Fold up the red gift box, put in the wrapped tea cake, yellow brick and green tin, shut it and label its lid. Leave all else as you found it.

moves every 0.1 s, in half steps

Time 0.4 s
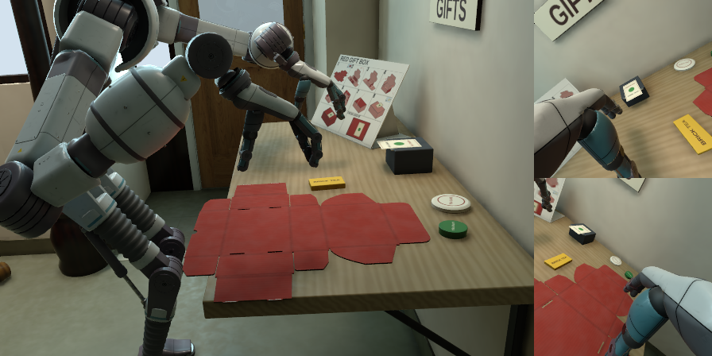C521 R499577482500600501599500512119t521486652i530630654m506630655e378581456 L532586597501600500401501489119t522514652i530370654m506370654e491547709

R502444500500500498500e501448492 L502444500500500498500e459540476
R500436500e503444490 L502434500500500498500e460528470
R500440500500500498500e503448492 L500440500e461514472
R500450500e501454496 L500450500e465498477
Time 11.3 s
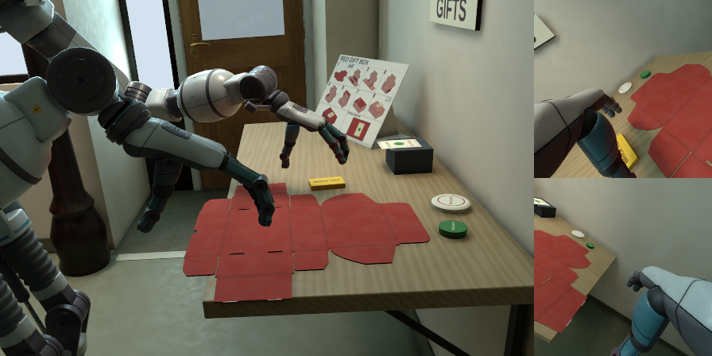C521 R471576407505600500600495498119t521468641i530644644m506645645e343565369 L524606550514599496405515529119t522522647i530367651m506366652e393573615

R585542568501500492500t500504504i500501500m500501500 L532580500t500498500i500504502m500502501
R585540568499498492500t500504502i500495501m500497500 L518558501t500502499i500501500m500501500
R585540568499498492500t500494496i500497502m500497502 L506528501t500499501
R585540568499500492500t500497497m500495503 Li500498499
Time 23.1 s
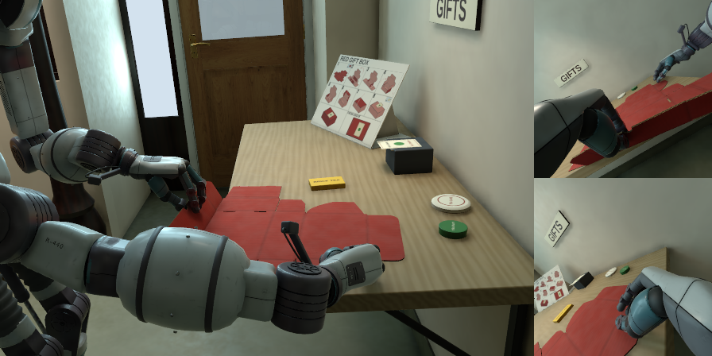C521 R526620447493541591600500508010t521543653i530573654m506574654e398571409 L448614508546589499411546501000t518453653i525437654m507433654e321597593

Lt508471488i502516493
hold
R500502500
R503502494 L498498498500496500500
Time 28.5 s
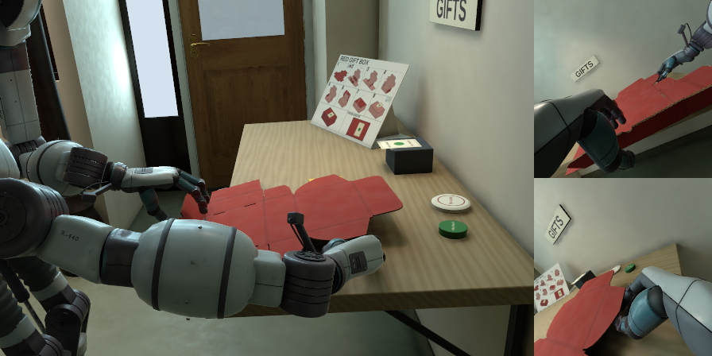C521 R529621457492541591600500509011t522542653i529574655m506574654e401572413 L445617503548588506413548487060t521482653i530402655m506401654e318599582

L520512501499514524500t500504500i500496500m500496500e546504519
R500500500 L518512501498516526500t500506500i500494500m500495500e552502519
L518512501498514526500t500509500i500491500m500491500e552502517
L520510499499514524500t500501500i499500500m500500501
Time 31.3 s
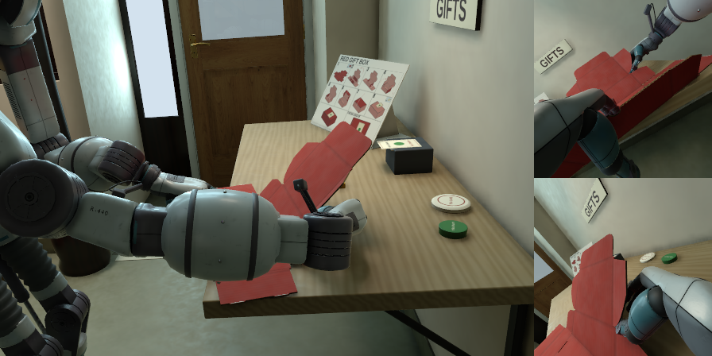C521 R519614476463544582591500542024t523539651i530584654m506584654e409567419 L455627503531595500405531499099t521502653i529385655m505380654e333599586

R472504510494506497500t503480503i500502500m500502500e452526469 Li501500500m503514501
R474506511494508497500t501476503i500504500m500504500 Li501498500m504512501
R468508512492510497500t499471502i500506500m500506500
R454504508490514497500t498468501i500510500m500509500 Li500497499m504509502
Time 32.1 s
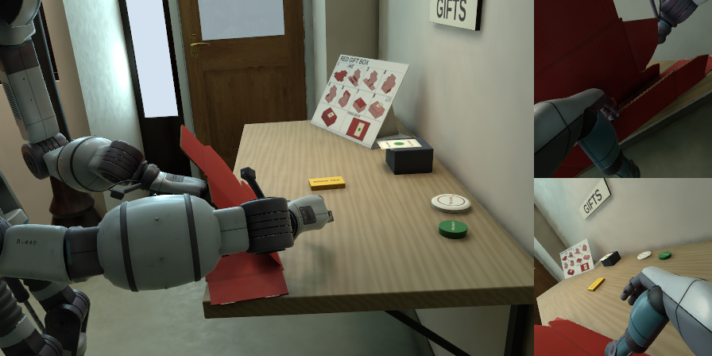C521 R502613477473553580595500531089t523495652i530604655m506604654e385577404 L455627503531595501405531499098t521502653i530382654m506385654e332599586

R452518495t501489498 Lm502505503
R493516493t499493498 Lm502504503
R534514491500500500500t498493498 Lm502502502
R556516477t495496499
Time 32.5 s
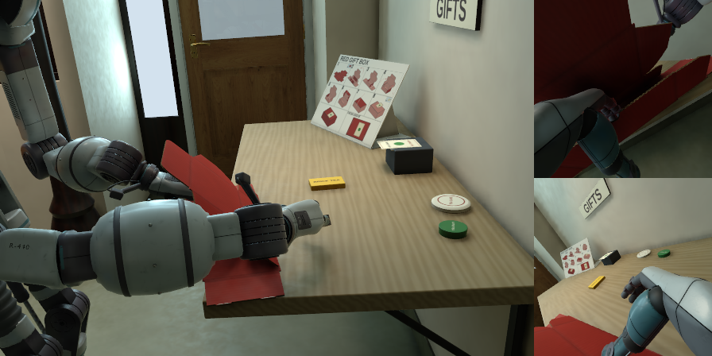C521 R503614475473553580595501531097t526492651i530609655m506610654e383578403 L454627503532595501405532499098t521502653i530382654m506386655e332599585

R556520463t494502500 Lm502501502
R534518470t494506501
R514512486t495506500 Lm501499502
Rt496507500 Lm501498502
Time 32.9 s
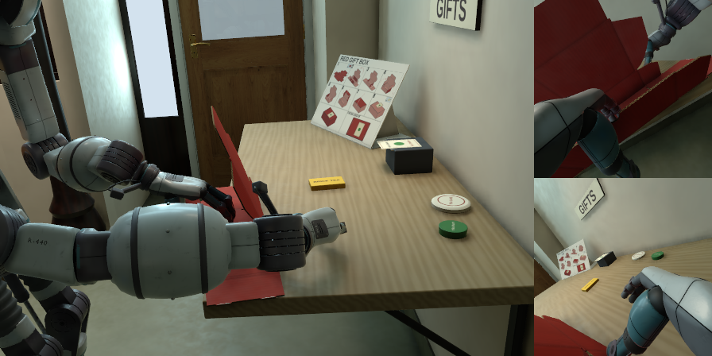C521 R508617470474553581595500531088t520501652i530609655m506610654e389576406 L455627503531595501405531499098t521502653i530382654m506386654e332599585

Rt498506500 Lm501497502
Rt499504500
Lm502497502
Rt501500500 Lm502496502
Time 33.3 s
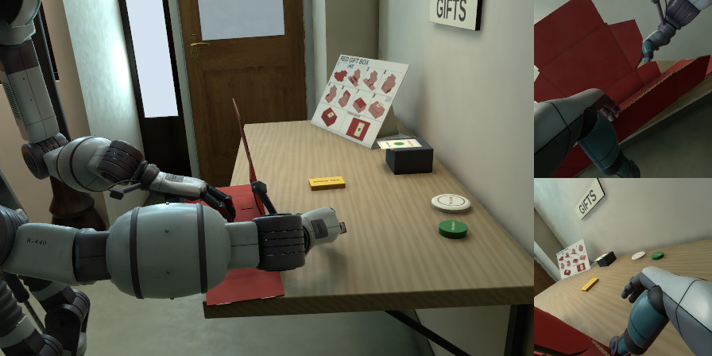C521 R508617470474553581595500531082t519508652i530609655m506610654e389576405 L455627503531595501405531499098t521502653i530382654m506384654e332599585

Rt501500500 Lm502496502
Lm501496502
R505508491500498500500t502500500
R517518466500494500500t502500501 Lm501497502
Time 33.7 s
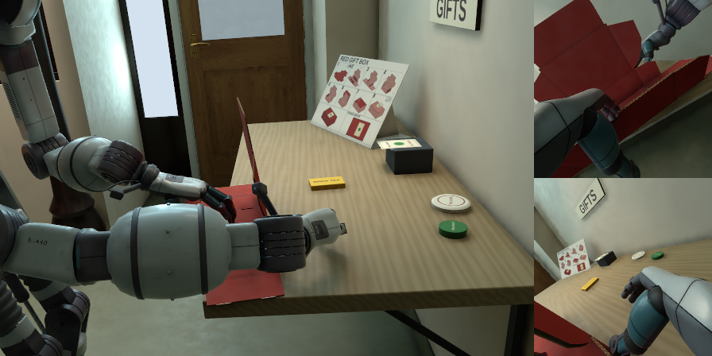C521 R509617469473553580595500532081t521509652i530609655m506610654e389575406 L454627503531595501405531499100t521502653i530382654m506382654e333599585

R511524451500492502500
R481522459500498502500
R448516483500506500500e433518462
R428508508500514500500t500498500
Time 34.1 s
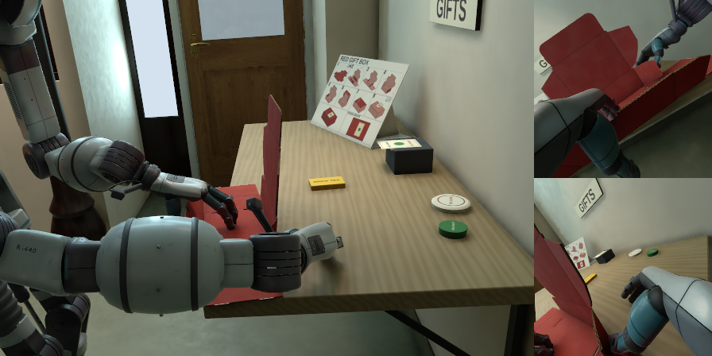C521 R503621463473553580595500531079t521510653i530609655m506610654e387575403 L455627503531595500405531499101t521502653i530382654m507379654e333599586

R433496529502520500500t500497500
R453490550502522500500t501496500 Lm500502502
R474486559502522500500 Lm500504502
R494488560502520500500t501497500
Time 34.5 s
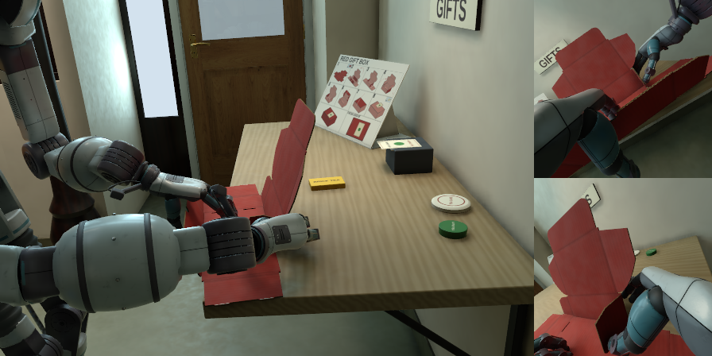C521 R495618472485553583599500517082t521507653i530609655m506610654e370580398 L455627503531595500405531499101t521502653i530382654m506379655e333599586

R502492531500516500500 Lm500505502
R500494468496508499500t501499501 Lm500505502
R490494412492504499500 Lm500506502
R475500388488504498500
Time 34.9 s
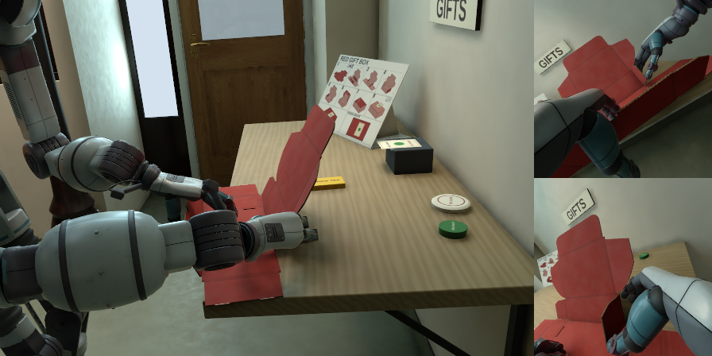C521 R494616464491557582599500511084t522506654i530609655m506610654e365580394 L455627503531595500405531500101t521502653i530382654m506379655e333599586

R461506390486504498500t500501500 Lm499506501
R450506398486504498500t499501500e439466429 Lm500507501
R436508412488506500500
R414514439492510501500 Lm500508502
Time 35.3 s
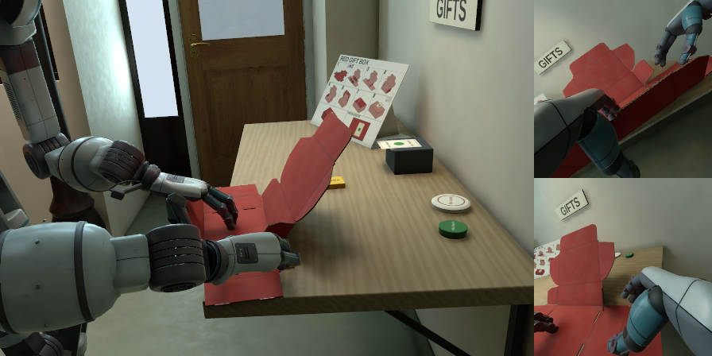C521 R482617444495565576600500507083t521506654i530609655m506610654e352573380 L455627503531595500405531500101t521502653i530382654m506380654e333599586

R396516465494512501500 Lm500508502
R387518482496514501500 Lm500508502
R406512505498516500500 Lm500509502
R453506548500518500500 Lm500510502
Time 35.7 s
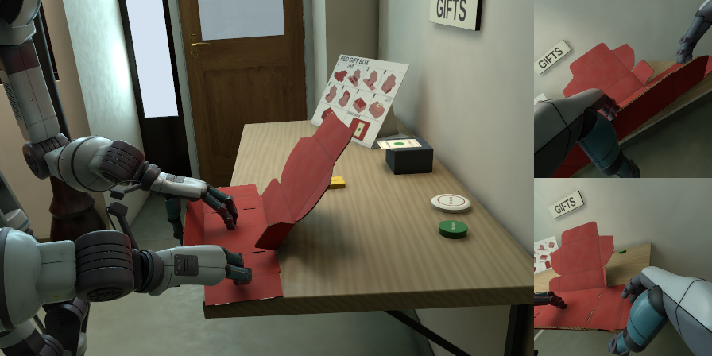C521 R462619443503567574600500496083t521506654i530609655m506610654e329567371 L455627503531595500405531500101t521502653i530382654m506379654e333599586

R504496571500518500500
R549488555500518500500 Lm500511501
R568486532500518500500 Lm500511501
R570486534500520500500 Lm500511501
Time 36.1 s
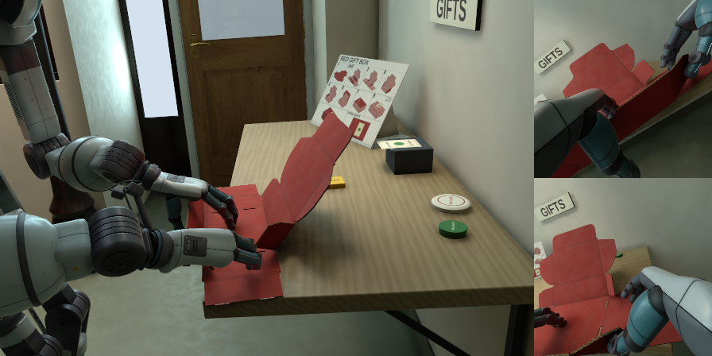C521 R469617452511567573599500485084t521506653i530609655m506610654e330576381 L455627503531595500405531500100t521502653i530382654m506380654e333599586

R554488548500524500500
R532488563500522500500t501501500 Lm500511501
R509492568500516500500
R493498566 Lm500512502
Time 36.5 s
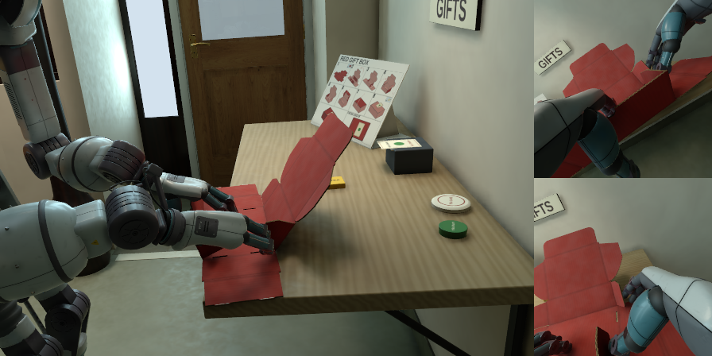C521 R476615464521567571596500471083t520506653i530609654m506610654e331588399 L455627503531595500405531500100t521502653i530382654m506381654e333599586

R489500535498504498500t502501500 Lm500512502
R502496474495506489500t502501500
R513492419493510479500t502500500 L497516504500502512500t500502500i500498500m500510502
R507494394489512474500 L499498506500506516500t500505500i500496500m500507502
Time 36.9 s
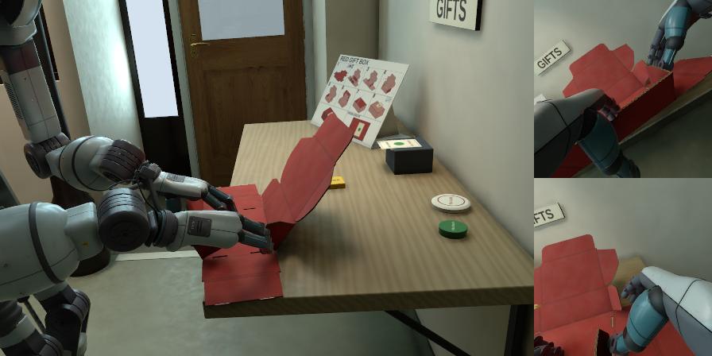C521 R477614457531567567594490467082t522507653i530609654m506610654e327589402 L455627503530595500405530501103t521503653i530380654m506380655e334599586

R493498390486514472500t500499500 L500484512501512518500t500502500i500499500m500510501e541492528
R483498391484514470500t499499500 L501482518503520523500t500503500i500497500m500506501e556486548
R475498393482514469500 L503484525505528523500m500502500
R473502393482512469500 L500488526507530525500t500505500i500497501m500488499
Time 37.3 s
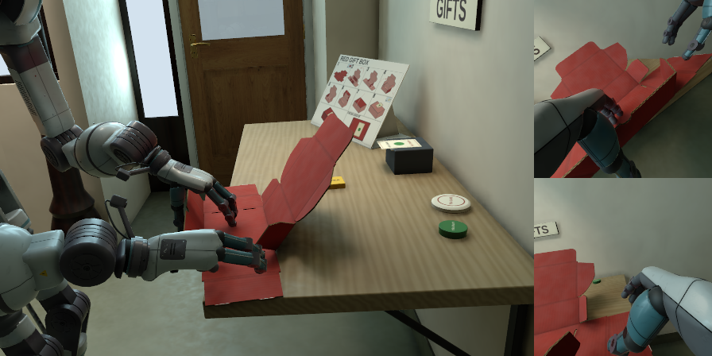C521 R474612434551565556586466461083t522507653i530609654m506610654e315584396 L455624507517599500403517517106t521508653i530376654m506386656e343597595

R473504393482512469500 L500490526507532523500t500499500i500501500m500492498
R475504391482514469500 L501490524505532523500t501501500i500499500m500491498
R479504408485512476500 L503492525505532523500t501502500i500497500m500494500
R487506448492508487500 L501490524505532523500t500506499i500494499m500492500
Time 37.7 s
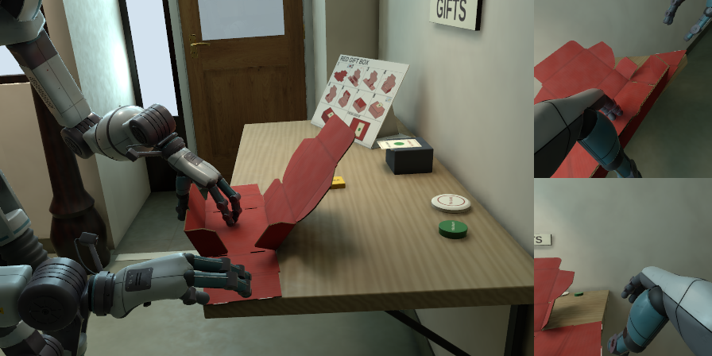C521 R471611414567560544574446460083t522507653i530609654m506610654e305579392 L454622512502600502408501539117t522511653i530373654m506374655e355592607

L500492526505530521500t500508496i500493497m500491498
L501496524505530521500t500509496i500492496m500491496
R500502502500500500500 L501508520503524519500
L501526510503514510500i500496498
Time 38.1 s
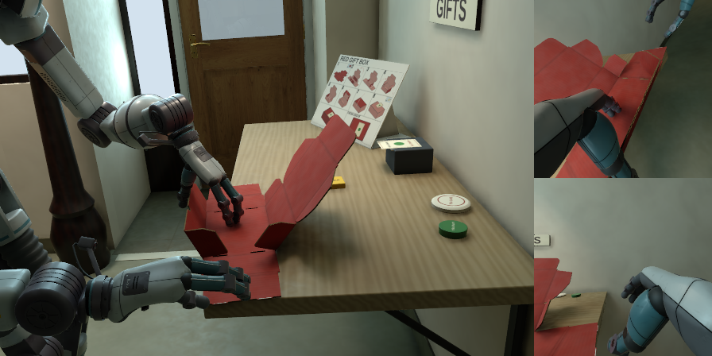C521 R471612413568559543573445459083t522507653i530609654m506610654e304579392 L455621516491599506417489555119t522520649i530365650m506365651e366586614

L498536502
L496536501
R500504500 Lm501497502
L498530502t500499500
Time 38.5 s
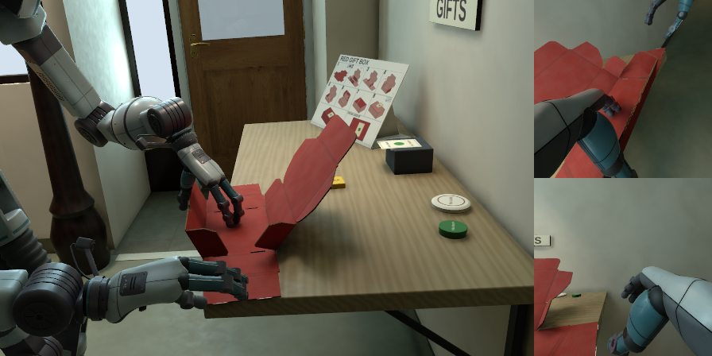C521 R470612413568559543573445459083t522507653i530609654m506610654e304579392 L454623516496600504417494556119t522521649i530364650m505365649e364585616

Lm501497503
hold
Lm501496503
R506502499 L498528502m501495503
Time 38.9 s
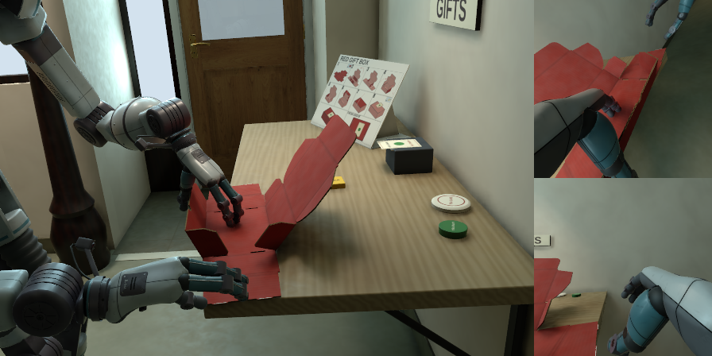C521 R470612413568559543573445459083t522507653i530609654m506610654e304579392 L454622516497600503417495555119t522520649i530364650m505366651e363585616

R508502497
hold
Lm501494501
hold
R504504501
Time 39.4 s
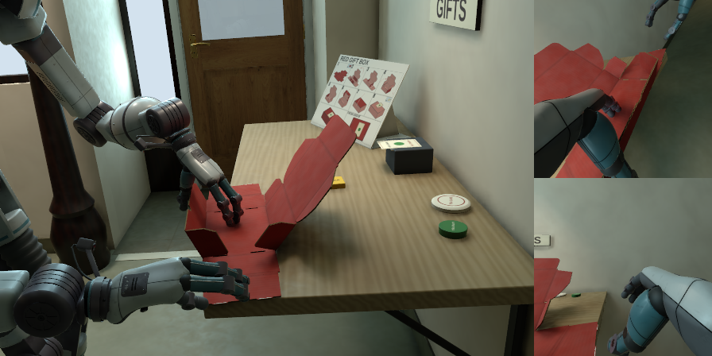C521 R470612413568559543573445459083t522507653i530609654m506610654e304579392 L454622516497600503417496555119t522520649i530364650m506365652e363585616

R503532505500502500500 Lm501493501
R503568510500506500500 Lm501493500
R501576524500508500500
R503552537500506500500 Lm501492500
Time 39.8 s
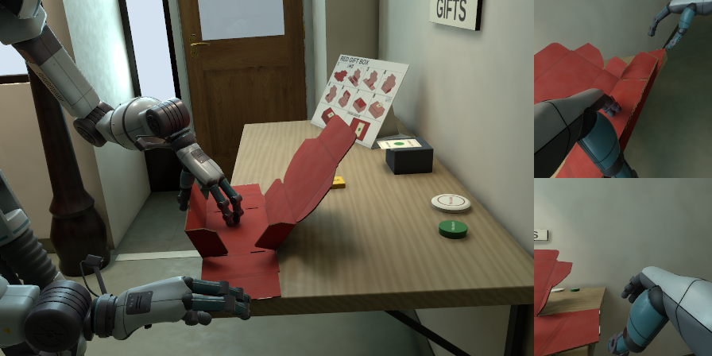C521 R470623416570559540571445457083t522507653i530609654m506610654e304584399 L454622516497600503417496555119t522520649i530364650m506365651e362585616

R504522541
R503500535 Lm501492500
R503482523
R503468510 Lm501492500
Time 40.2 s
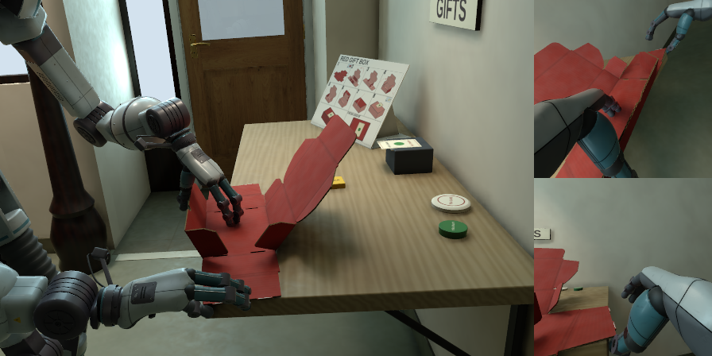C521 R470622422570559540571445456082t519507653i530609654m506610654e304588408 L454622516497600503417496555119t522520649i530364650m506365651e363585616

R505460509 Lm501491500
R506458515
R506472517t505499500
Rt508498500 Lm501490500
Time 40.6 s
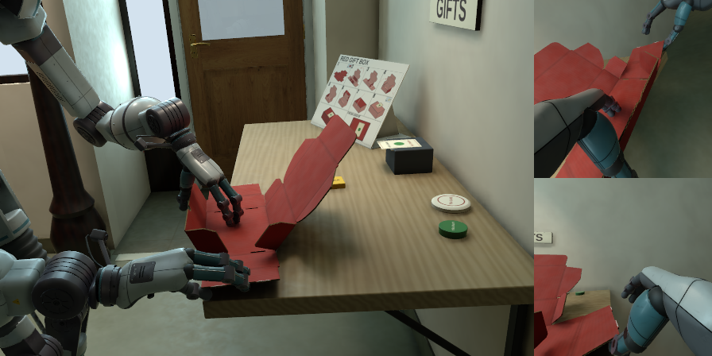C521 R470615425570560540572445457083t521506653i530609654m506610654e302589410 L454622516497600503417496555119t522520649i530364650m506364651e363585616

R504500501502502500500t505499500
Rt503500500
R504502499
Lm500490500
Rt500501500
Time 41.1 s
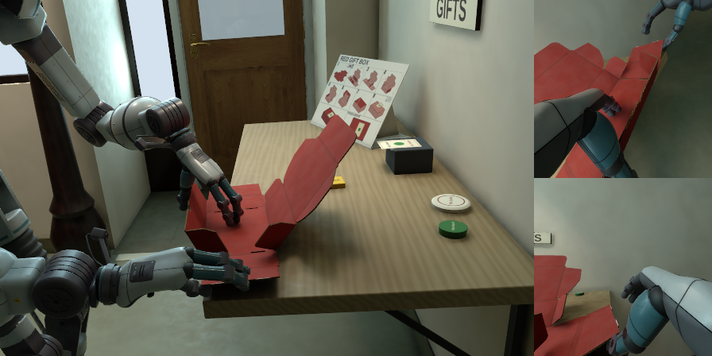C521 R470615425570559540571445456084t523506653i530609654m506610654e302589411 L454622516497600503417496555119t522520649i530364650m506364651e363585616

Lm500490499
R506504501 Lm500489499
Rt500501501
Rt499501501
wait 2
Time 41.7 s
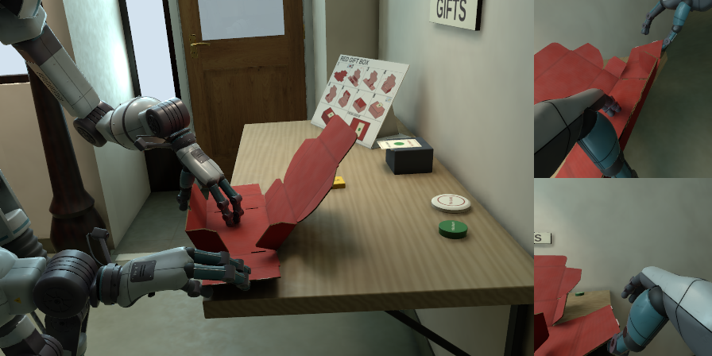C521 R470615425570559540571445456083t522506654i530609654m506610654e302589412 L454622516497600503417496555119t522520649i530364650m506363651e363585616

R508498499513500508500t500501500
R514494498528498516500
R521488497534498519500
R521492497534498519500t501501499
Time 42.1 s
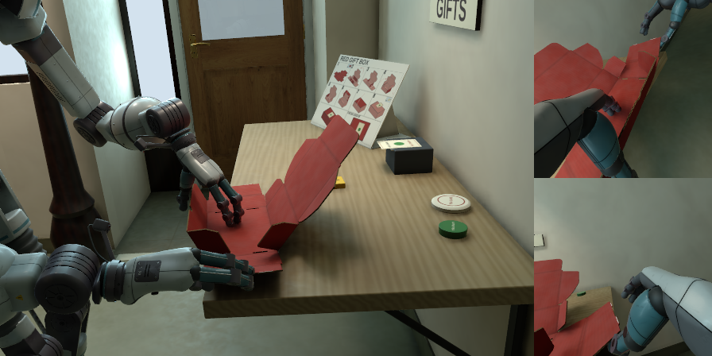C521 R472613426565558549575458449083t521507654i530609654m506610654e305588408 L454623516497600503417495555119t522520649i530364650m506360650e363585616

R518492502534498519500 Lm500494500
R519496511534498517500 Lm501495500
R517510535529498510500t501500500 Lm501497501
R518528559524498503500 Lm501498501
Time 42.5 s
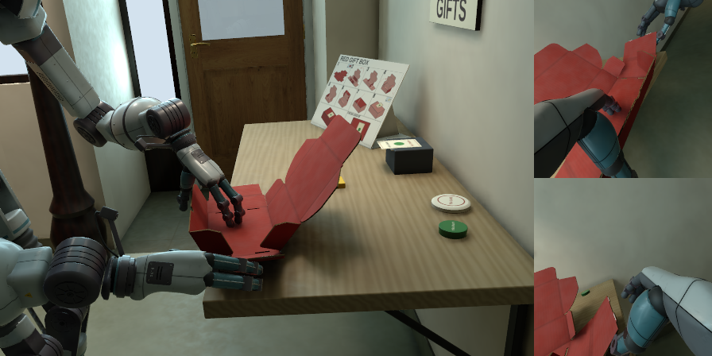C521 R475612429558551563580479443082t521507653i530609654m506610654e310588404 L454623516497600503417495555119t522520648i530364650m506359650e363585616

R516536575520496501500 Lm501499501
R518532573518496501500 Lm501500502
R522516560511488510500 Lm501501502
R528500544505480521500 Lm501502502
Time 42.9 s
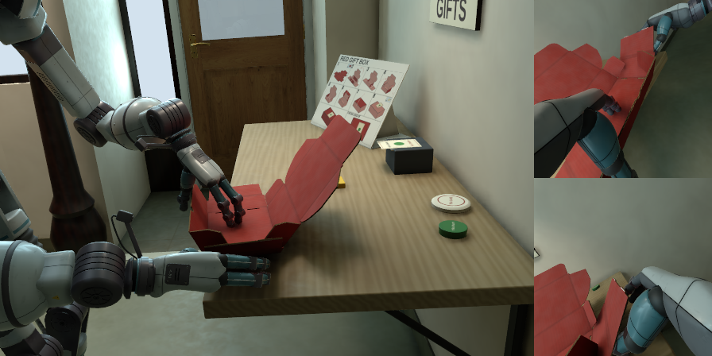C521 R478618444554544571582488445082t521507653i530609654m506610654e315590406 L454623516497600503417495555119t522520648i530364650m506359650e363585616

R532486533496474526500t502499501
R530484530492472527500 Lm501503503
R530482528488470525500 Lm501504503
R532482529489470523500t503498500i500502500m500502500
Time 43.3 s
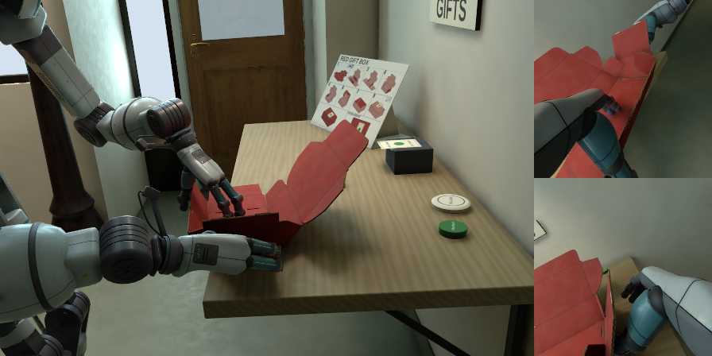C521 R482615451531554578593501462084t519506654i530609654m506610654e331585394 L455623516497600503417495555119t522520648i530364650m506360650e363585616

R533488525497472524500t504494500i500506500m500505500 Lm501505503
R531492521506474527500t504496500i500503500m500502500 Lt500501500i500501501m500506503
R530496518512476528500t505493500i500504500m500504500 L500528498i500504503m500508504
R530494518514478528500 L505528497508502517500i500506503m500510504
